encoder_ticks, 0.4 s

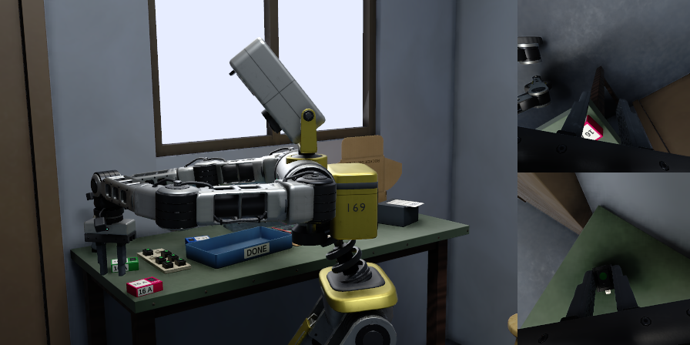R joints 82 34 -87 32 -99 60 15, 672 -427 26, 39 -11 -91, -26 -97 0, 23. L joints 92 21 -89 76 -88 92 -51, 518 88 102, 0 0 -100, 96 -26 0, 36. Torso joints 333. Base. Camera 213 1512 557, -3 -99 -16, -100 4 -3
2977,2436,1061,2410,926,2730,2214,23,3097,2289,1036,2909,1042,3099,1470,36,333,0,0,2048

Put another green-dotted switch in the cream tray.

2999,2466,1060,2464,925,2759,2216,15,3098,2290,1037,2911,1042,3099,1471,36,333,0,0,2048
